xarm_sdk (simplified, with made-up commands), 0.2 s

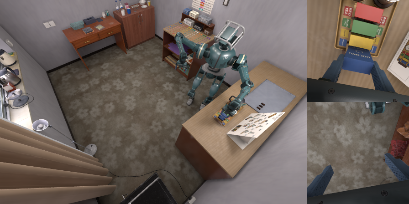R 325 -342 204, 0 0 -100, 0 100 0, 110. L 630 292 133, 0 0 -100, 35 94 0, 55. Base. Camera 1489 2 1298, -45 -30 -84, -52 86 -3
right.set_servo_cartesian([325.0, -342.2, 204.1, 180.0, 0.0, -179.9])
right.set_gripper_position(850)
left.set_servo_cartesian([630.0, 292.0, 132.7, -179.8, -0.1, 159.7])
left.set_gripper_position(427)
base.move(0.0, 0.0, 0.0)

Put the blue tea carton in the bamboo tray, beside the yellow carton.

right.set_servo_cartesian([324.9, -342.2, 204.4, 180.0, 0.0, -179.9])
left.set_servo_cartesian([630.0, 292.0, 123.7, -179.8, -0.1, 159.7])
left.set_gripper_position(389)
base.move(0.1, 0.0, 0.0)
